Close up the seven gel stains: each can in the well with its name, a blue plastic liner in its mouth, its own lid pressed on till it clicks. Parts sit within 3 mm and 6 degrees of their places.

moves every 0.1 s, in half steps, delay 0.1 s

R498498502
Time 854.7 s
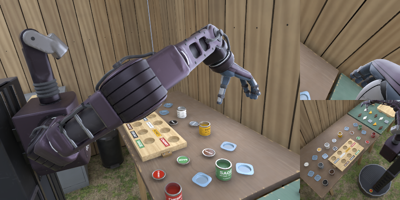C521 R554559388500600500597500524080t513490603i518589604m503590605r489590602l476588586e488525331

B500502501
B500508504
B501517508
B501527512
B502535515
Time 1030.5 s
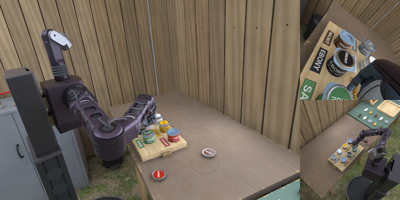C521 R481616457500600500499500600022t513515605i513563605m505536561r492534555l483533550e460573372

Rt500502500i500496500m500500499r500500499l500500499
R498502502i499500500m500501500r499500500l499500500
R497506504i500501500r500500501
R499510504m500500501r500500501l500500501
R500512502
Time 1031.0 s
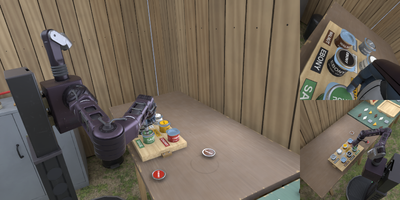C521 R481617457500600500499500600020t513516605i513561605m505537562r492534555l482533550e460573372

R500516500i500501500
R500522500
R500522500t500501500
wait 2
R500510500
R500498498t500494501i500509501
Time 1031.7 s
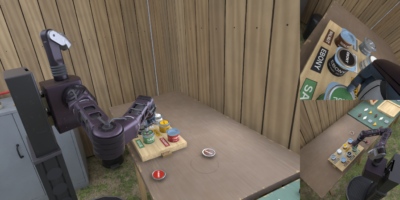C521 R481617457500600500499500600020t512516604i512561605m505537562r492534555l482533550e460573372

R502482492500502502500t501482500i501520500
R504468480500506500500i500523499
R507472457500512500500t500490499i500511499e451532480
R510488431500516500500i499500500
R512498411500520500500i500495500e408534469
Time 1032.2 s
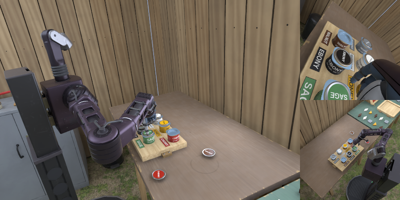C521 R482613451500600500505500600046t513501604i513582605m505537562r492534555l482533550e451579369

R515502399500524500500e402506470
R518504393498526500500e404488472
R518510393498526500500e411476477
R517526397498524500500
R518542404498522500500
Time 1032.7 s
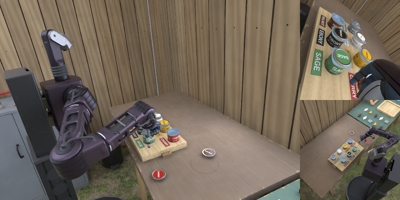C521 R486614427500600500523500597044t512501604i513577605m505537562r492534555l482533550e432578363

R516556411498520500500
R514560421498518500500
R510552441498516500500
R506534462498510500500
R503516484
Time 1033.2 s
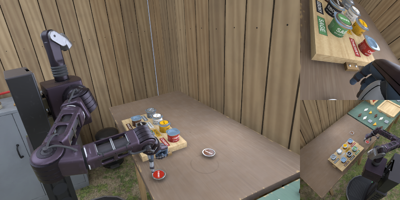C521 R489627405500600500540500591044t512501604i513577605m505537562r492534555l482533550e419580363

R501506494500502500500
hold
hold
hold
R501508504
R501518504t500503501i500497501e504512503
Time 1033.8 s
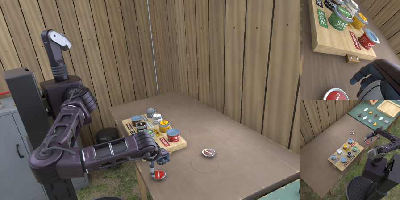C521 R490628403500600500542500591044t512501604i513577605m505537562r492534555l482533550e419580363

R502524502t500502500i500498500e504512503
R500524502t500504500i500496500e502510502
R500520502i500497500m500500499r500500499l500500499e504510503
R500514502m500500501r500501500l501500500
R502508502t500503500i500496500m500500499r500500499l500500499
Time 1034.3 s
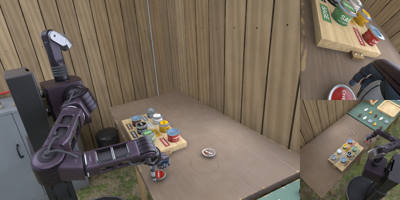C521 R490634403500600500542500591037t512505604i513573605m505537562r492534555l482533550e419583363

Rt500501500i499500500m500500501r500500501l500500501
Ri500501500
Rt500504500i500495500
Rt500505500i500495500
Rt500505500i500495500l500500499
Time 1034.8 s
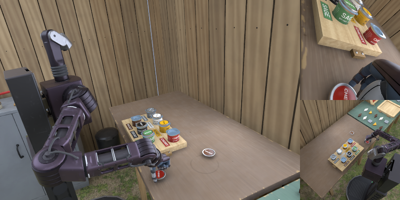C521 R490635403500600500542500591034t512507604i512570605m505537563r492534556l482533551e419583363

Rt500503500i500498500m500500499r500500499
R499496504m500500498r500500498l500500498
R501484504m500500497
R502468509r500500498l501501498
R510444529
R518424551
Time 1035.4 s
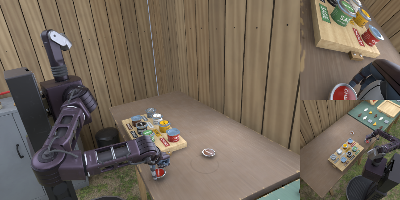C521 R490630404500600500542500591034t512507604i512571605m505537560r492534554l482533548e421581363

R528420573e561476500
R535430589e577478504
R542454603e596478512
R542476611e601474517
R544490615500500500500e607476526
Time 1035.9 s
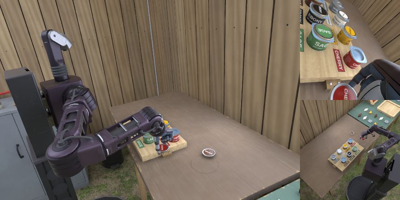C521 R498615424500600500542500591034t512507604i512571605m505537560r492534553l482534548e440574364

R544496615e612476540
R543500609
R538502602
R529508577
R519512549
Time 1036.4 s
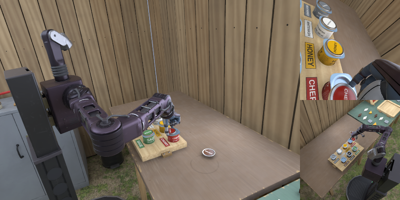C521 R509614451499600500541501591033t512507604i512571605m505537560r492534553l482534548e465568375

R508510522
hold
R500500502
hold
hold
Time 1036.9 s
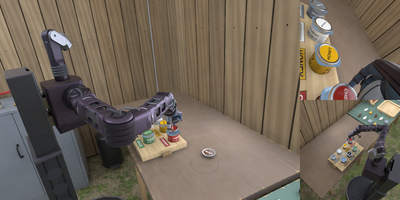C521 R511616455500600500542500591033t512507604i512571605m505537560r492534553l482534548e468567377

R498504500
R498508500
R498510502
R500510502t500502500m500500499
R500510502t500501500i500499500m500500499
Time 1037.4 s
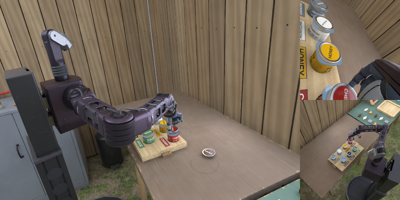C521 R510617455500600500542500591034t512507604i512571605m505537560r492534553l482534548e468567377

Rt500499500i500501500m500500501
R498504502t500497500i500504500m500500501
R498500502t500495500i500505500
R500490502t500496500
R500482500t500507500i500493500m500500502r500500502l500499502
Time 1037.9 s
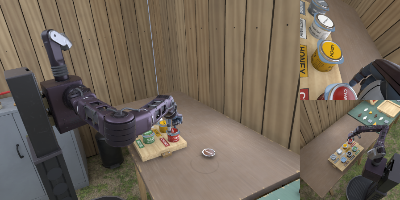C521 R510618455500600500542500591040t512503604i512576605m505537560r492534553l482534548e468567377

R500486500t500513500i500488500
Ri500488500m500500502
Rt501502500i501498500
R498498502t501501500i501498500m500500499r500500499l500500499
Rt500501500i500497500m500500501r500500501l500500501
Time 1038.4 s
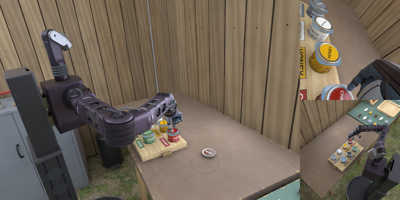C521 R511616455500600500542500591025t513513605i513565605m505536562r492534555l482533549e468567377

Rt500503500m500500501
R500500502i500497500m499500500r500500501l500500501
Rt500503500i500497500m500500498r500500498l500500499
R500504502t500501500i500500499m500501500r499500500l501500500
R500508502t500501500i500501500m500500501l501500500
R500512502m500500501r500500501
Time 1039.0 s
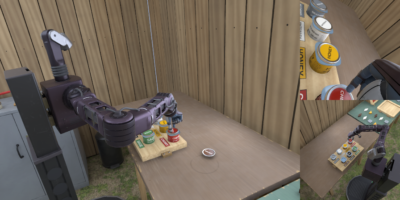C521 R511617455500600500542500591019t513517605i513561605m505537562r491534555l482533550e468567377

R498514502
R498518502
R498524502
hold
hold
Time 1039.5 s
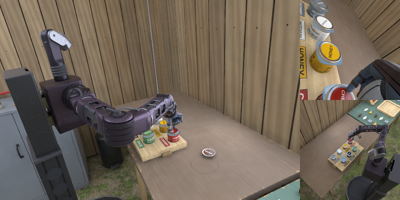C521 R510617455501600501542499591020t512516604i513561605m505536562r492534556l483533550e468567377

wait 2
R500520500i500502501
R500510500t501501501
R500496498t501494501i500509501
R507482493t501482500i500521499
R517470487t501481499i500523498
R536474473t500489499i500510499
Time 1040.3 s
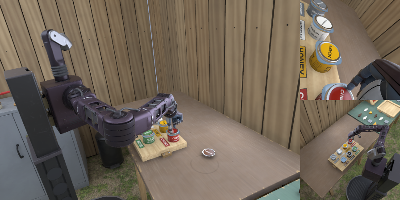C521 R512615454500600500542500591036t513507605i513575606m505536562r492534556l483533550e467567377

R556486458t500497499i500499500
R573502446t499501500
R582510441
R584526440
R578542440
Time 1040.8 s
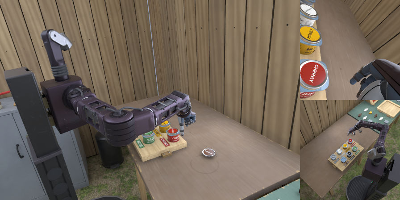C521 R528614442499600500541500591044t512501604i513578605m505536562r492534556l483533550e470566379

R573556446
R565560450
R548550463
R532534476
R515516489
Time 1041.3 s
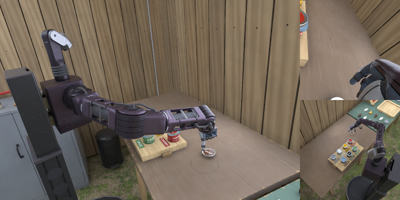C521 R544627430499600500541500591044t512501604i513578605m505536562r492534556l483533550e477567385

hold
hold
hold
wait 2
R496498501
hold
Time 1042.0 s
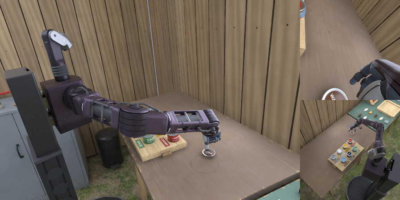C521 R545628429500600500542500591044t512501604i513578605m505536562r492534556l483533550e477567386

hold
hold
R498508502
R498518500t500501500i500498500
R498524500t500504500i500496500m500500499r500500499l500500499
R498524502t500505500i500496500m500501500r500501500l499500500
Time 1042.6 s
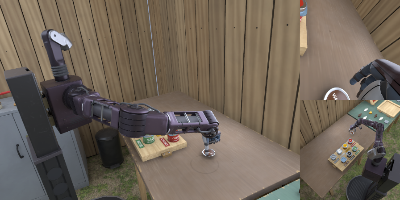C521 R545630428500600500542500591043t512501604i513577605m505536562r492534556l483533550e477567386

R498520502i500496500m500500499r500500499
R500514502i500499500m500500501r500500501
Rl501500500
R498502502l501500500
hold
